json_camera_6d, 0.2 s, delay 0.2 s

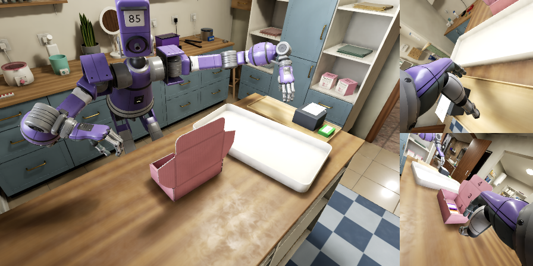R -291 59 787, 35 74 57, 93 -32 -17, 30, tips 15 25 124, 21 69 125, 4 69 126, -12 70 121. L 431 -201 1216, 13 80 59, 3 -60 80, 96, tips 15 10 124, 21 -103 125, 4 -104 125, -13 -104 122. Base. Camera 685, 3 -80 -60
{"right": {"position": [-0.291, 0.059, 0.787], "rotation": [-0.057, -0.593, 0.803, 0.934, -0.316, -0.167], "gripper": 0.030, "thumb": [0.015, 0.025, 0.124], "index": [0.021, 0.069, 0.125], "middle": [0.004, 0.069, 0.126], "ring": [-0.012, 0.070, 0.121]}, "left": {"position": [0.431, -0.201, 1.216], "rotation": [-0.991, 0.091, 0.101, 0.027, -0.598, 0.801], "gripper": 0.096, "thumb": [0.015, 0.010, 0.124], "index": [0.021, -0.103, 0.125], "middle": [0.004, -0.104, 0.125], "ring": [-0.013, -0.104, 0.122]}, "base": [0.000, 0.000, 0.000]}

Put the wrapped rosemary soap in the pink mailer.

{"right": {"position": [-0.291, 0.058, 0.787], "rotation": [-0.057, -0.592, 0.804, 0.934, -0.316, -0.166], "gripper": 0.030, "thumb": [0.015, 0.025, 0.124], "index": [0.021, 0.069, 0.125], "middle": [0.004, 0.070, 0.126], "ring": [-0.012, 0.071, 0.121]}, "left": {"position": [0.431, -0.201, 1.217], "rotation": [-0.991, 0.091, 0.101, 0.027, -0.597, 0.802], "gripper": 0.096, "thumb": [0.015, 0.010, 0.123], "index": [0.021, -0.103, 0.124], "middle": [0.004, -0.104, 0.125], "ring": [-0.013, -0.105, 0.122]}, "base": [-0.029, 0.055, -0.076]}
